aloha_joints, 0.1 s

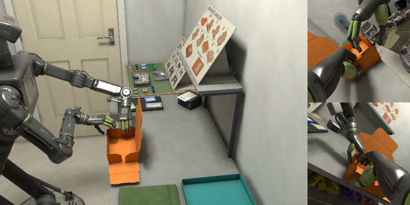R joints 34 3 -86 94 -33 -91 86, 437 79 838, 50 -4 -86, 86 -4 50, 60, tips 15 9 125, 21 84 125, 4 84 125, -12 85 122, -28 87 109. L joints 53 21 -60 46 111 -74 -97, 517 89 803, -4 -28 -96, 19 94 -29, 3, tips 16 -43 122, 20 -61 126, 4 -60 124, -12 -59 121, -27 -60 109. Torso joints 460. Base. Camera 476 -1337 1850, 13 85 -52, 99 -16 -1
[0.925, 0.370, -1.053, 0.799, 1.942, -1.300, -1.701, 0.03, 0.016, -0.043, 0.122, 0.020, -0.061, 0.126, 0.004, -0.060, 0.124, -0.012, -0.059, 0.121, -0.027, -0.060, 0.109, 0.591, 0.058, -1.494, 1.643, -0.584, -1.591, 1.506, 0.63, 0.015, 0.009, 0.125, 0.021, 0.084, 0.125, 0.004, 0.084, 0.125, -0.012, 0.085, 0.122, -0.028, 0.087, 0.109, 0.460, 0.000, 0.000, 0.000]

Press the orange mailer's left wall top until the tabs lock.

[0.925, 0.371, -1.051, 0.799, 1.943, -1.301, -1.703, 0.00, 0.016, -0.065, 0.111, 0.020, -0.042, 0.118, 0.005, -0.050, 0.119, -0.012, -0.056, 0.120, -0.027, -0.060, 0.109, 0.590, 0.058, -1.494, 1.643, -0.584, -1.591, 1.506, 0.63, 0.015, 0.009, 0.124, 0.021, 0.084, 0.125, 0.004, 0.084, 0.125, -0.012, 0.085, 0.122, -0.028, 0.088, 0.109, 0.460, 0.000, 0.000, 0.000]
